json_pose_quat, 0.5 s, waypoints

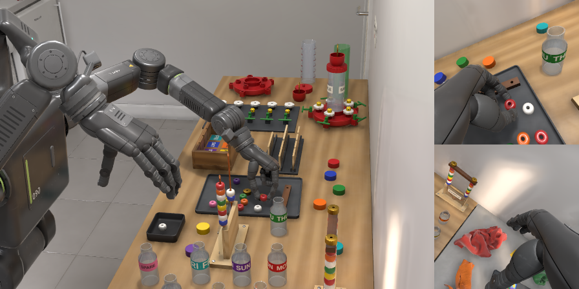R 437 -302 432, 0 0 -100, 100 0 0, 96, tips 15 -12 123, 21 106 124, 4 106 125, -13 107 122, -28 104 102. L 546 309 37, -1 -34 -94, -100 0 0, 6, tips 15 -33 124, 16 -64 125, 6 -44 70, -10 -40 62, -21 -40 56. Base. Camera 745 -1081 914, -20 87 -46, 98 20 -5
{"right": {"position": [0.437, -0.302, 0.432], "rotation": [0.000, 0.707, 0.707, -0.001], "gripper": 0.096, "thumb": [0.015, -0.012, 0.123], "index": [0.021, 0.106, 0.124], "middle": [0.004, 0.106, 0.125], "ring": [-0.013, 0.107, 0.122], "little": [-0.028, 0.104, 0.102]}, "left": {"position": [0.546, 0.309, 0.037], "rotation": [0.124, 0.696, -0.697, 0.120], "gripper": 0.006, "thumb": [0.015, -0.033, 0.124], "index": [0.016, -0.064, 0.125], "middle": [0.006, -0.044, 0.070], "ring": [-0.010, -0.040, 0.062], "little": [-0.021, -0.040, 0.056]}, "base": [0.000, 0.000, 0.000]}

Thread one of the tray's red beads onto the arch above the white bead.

{"left": {"position": [0.526, 0.270, 0.139], "rotation": [0.124, 0.695, -0.698, 0.120], "gripper": 0.000, "thumb": [0.016, -0.043, 0.122], "index": [0.017, -0.054, 0.122], "middle": [0.007, -0.044, 0.064], "ring": [-0.010, -0.041, 0.057], "little": [-0.021, -0.041, 0.052]}}
